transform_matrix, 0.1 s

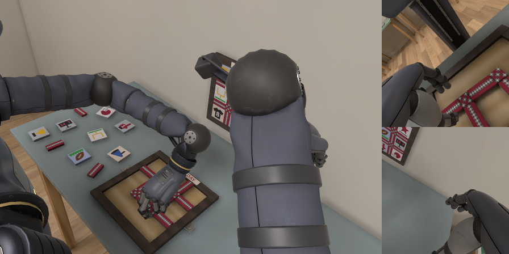R 437 -314 377, 0 0 -100, 100 0 0, 96, tips 15 -12 123, 21 106 124, 4 106 125, -13 107 122, -28 104 102. L 381 -64 54, -1 -1 -100, 100 3 -1, 43, tips 15 -18 125, 24 -75 126, 6 -75 125, -10 -40 63, -21 -38 57. Camera 108 -479 721, 52 59 -62, 78 -62 7
right matrix: 0.000 1.000 0.000 0.437 1.000 0.000 0.001 -0.314 0.001 0.000 -1.000 0.377; gripper: 0.096; thumb: 0.015 -0.012 0.123; index: 0.021 0.106 0.124; middle: 0.004 0.106 0.125; ring: -0.013 0.107 0.122; little: -0.028 0.104 0.102
left matrix: -0.028 1.000 -0.010 0.381 1.000 0.028 -0.014 -0.064 -0.013 -0.010 -1.000 0.054; gripper: 0.043; thumb: 0.015 -0.018 0.125; index: 0.024 -0.075 0.126; middle: 0.006 -0.075 0.125; ring: -0.010 -0.040 0.063; little: -0.021 -0.038 0.057

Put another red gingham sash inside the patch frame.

right matrix: 0.000 1.000 0.000 0.437 1.000 0.000 0.000 -0.313 0.000 0.000 -1.000 0.377
left matrix: 0.191 0.982 -0.010 0.369 0.982 -0.191 -0.007 -0.013 -0.009 -0.008 -1.000 0.061; thumb: 0.015 -0.017 0.125; middle: 0.006 -0.076 0.125; ring: -0.010 -0.040 0.065; little: -0.021 -0.039 0.058
